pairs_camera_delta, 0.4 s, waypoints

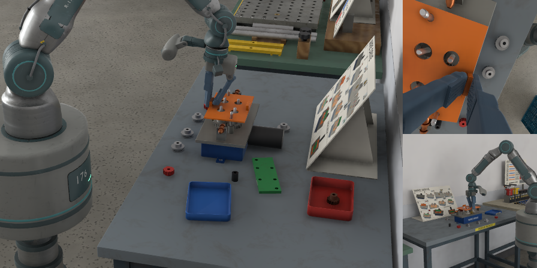R 27 -94 1948, -10 87 48, -97 -19 14, 7. Base. Camera 941, 2 -89 -46

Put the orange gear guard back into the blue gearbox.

position x=+0 y=+9 z=+5 rotation rx=+0.0 ry=-0.1 rz=-0.1 grip=-7 | base forward=+0 left=-1 turn_left=+0.0
